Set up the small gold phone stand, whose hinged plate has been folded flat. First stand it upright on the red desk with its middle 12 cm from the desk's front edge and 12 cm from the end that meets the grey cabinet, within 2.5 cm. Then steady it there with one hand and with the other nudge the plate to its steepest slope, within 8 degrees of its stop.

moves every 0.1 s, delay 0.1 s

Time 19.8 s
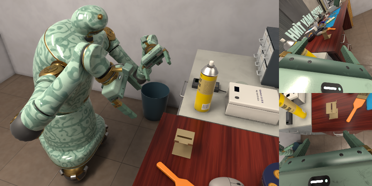C536 R498614389559580509486521403110e414618367 L522622451514519403429570503110e501678531

R508505498500501502500 L502505491501500503500
R519511494500502504500 L507512480502499506500
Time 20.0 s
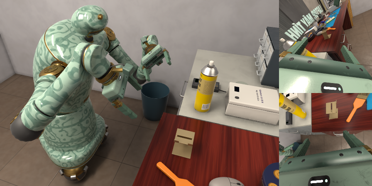C536 R499615388558581509485521403096e416618367 L522623450514520403428569504086e501678530

R530517490499504506500 L512520468503498510500
R539522487499505508500 L515526459504498513500
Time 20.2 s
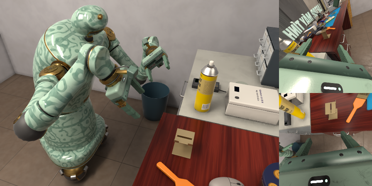C536 R503617387555583508483521404095e422618368 L524626445514522403425565504085e499677527

R543525486499505508500 L516528455505498514500
R544525486499505508500 L516529453505498514500e501487483
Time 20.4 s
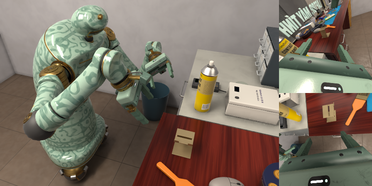C536 R512622384550586506478519404095e430619370 L527632436512526404418557505085e497676522

R543525485499505508500 L516528453505498514500e505483486
R541523486499505508500 L515527457505498513500e510480489
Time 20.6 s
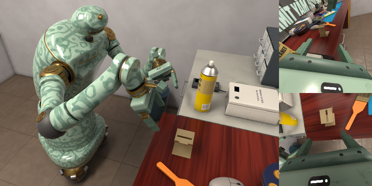C536 R521628381545589504474517405095e439619373 L531638426511531406413549506085e498672519

R536520488499504507500 L513523462504498511500e507480488
R525514492499503504500 L509516474503498508500e505485491
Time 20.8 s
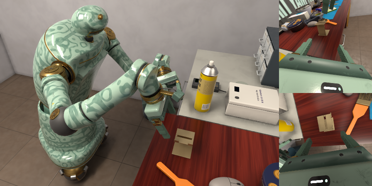C536 R529633378540592502470515406095e447619377 L534643418509536407409540507085e500668517

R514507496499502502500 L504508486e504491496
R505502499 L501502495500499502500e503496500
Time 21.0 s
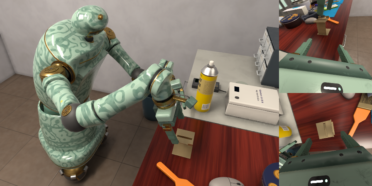C536 R534636376537593501468514406095e451619379 L536647413508538408407535506085e501666516

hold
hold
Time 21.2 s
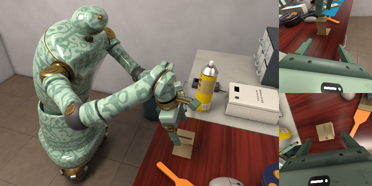C536 R535636376536593501467513406095e451619379 L536647412508538408406534506085e501665516

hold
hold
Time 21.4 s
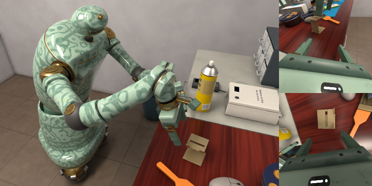C536 R535636376537593501467513406095e451619379 L536647412508538408406534506085e501666516

R501500499500501500500
R504502498500502500500
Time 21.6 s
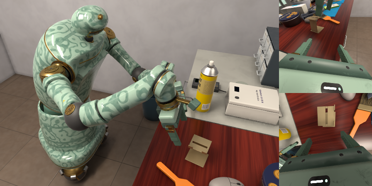C536 R535636376537593500467513406095e451619379 L536647412508538408406534506085e501666516

R511507495500504500500
R518512492500507499500
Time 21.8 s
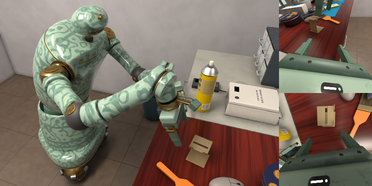C536 R536637375536593500466513407095e453619380 L536647412508538408406534506085e501666516

R523516489500509499500
R525517488500509499500
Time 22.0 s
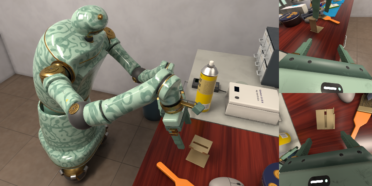C536 R540640373537593498461514409095e456620383 L536647412508538408406534506085e501666516

R524516489500509499500
R521514490500508499500
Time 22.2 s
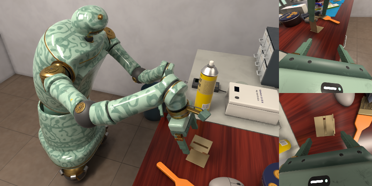C536 R546644371537593496455514412095e461621386 L536647412508538408406534506085e501666516

R514509493500506499500
R508504496499504499500
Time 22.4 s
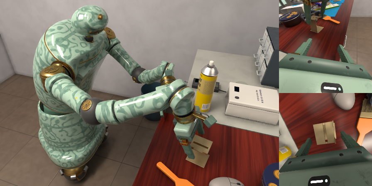C536 R550647369537593494450515414095e464620389 L536647412508538408406534506085e501666516

R503501498
hold
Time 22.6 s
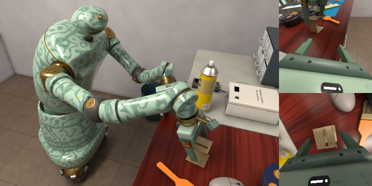C536 R551647368537593493448514416095e464620390 L536647412508538408406534506085e501666516

R500499501500500500500
hold
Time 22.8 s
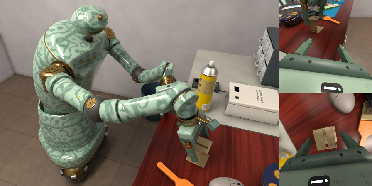C536 R551648368537593493448514416095e465620390 L536647412508538408406534506085e501666516

hold
R499499500
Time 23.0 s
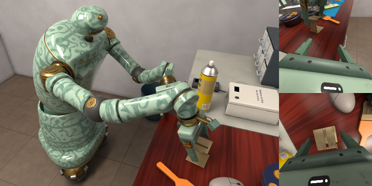C536 R551647368537593493448514416095e465620390 L536647412508538408406534506085e501666516

hold
R499499500500500500460
R499499500500500500460
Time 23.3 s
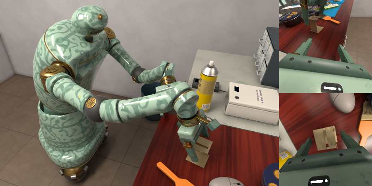C536 R551647368537593493448514416093e465620390 L536647412508538408406534506085e501666516

R499499501500500500468
hold
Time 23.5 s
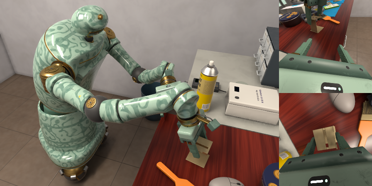C536 R551647368537593493448514416058e465620390 L536647412508538408406534506085e501666516

R499496500
R499491500
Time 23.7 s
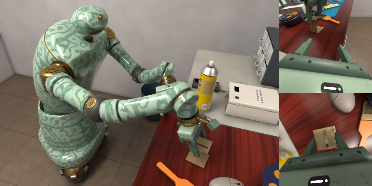C536 R551647368537593493448514416058e465620390 L536647412508538408406534506085e501666516

R500486501
R500484501
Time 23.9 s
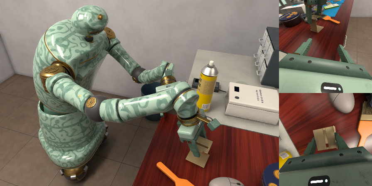C536 R551646368537593493448514416058e465619391 L536647412508538408406534506085e501666516

R499488500
R499493500
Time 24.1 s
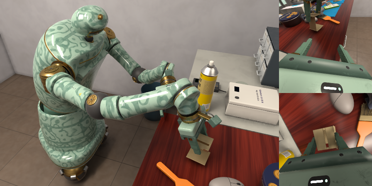C536 R551643368537593493448514416058e466617392 L536647412508538408406534506085e501666516

hold
hold
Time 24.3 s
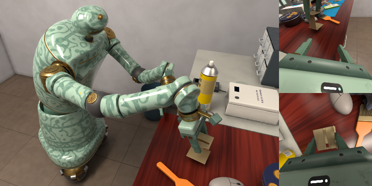C536 R551642368537593493448514416058e466617392 L536647412508538408406534506085e501666516

hold
R498499502500499500500
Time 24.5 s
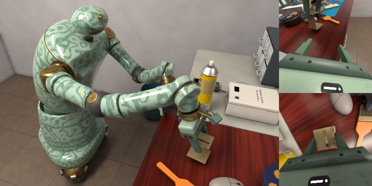C536 R551642368537593493448514416058e466617392 L536647412508538408406534506085e501666516

R497499505500496500500
R494499512500491500500
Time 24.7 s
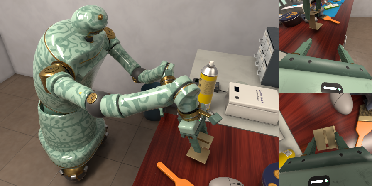C536 R551642369537593494450514414058e466617391 L536647412508538408406534506085e501666516

R492498519500487500500
R490498523500483500500e488507489
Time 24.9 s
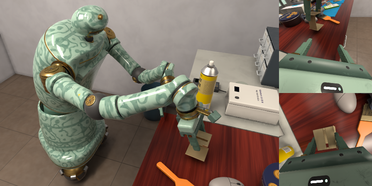C536 R549642373537593497458514410058e464619389 L536647412508538408406534506085e501666516

R489499526500481500500e488506489
R488499526500480500500
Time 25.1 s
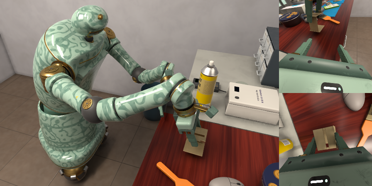C536 R547642378538593501470514405058e461620387 L536647412508538408406534506085e501665516

R488499527500480500500
R488499527501480500500
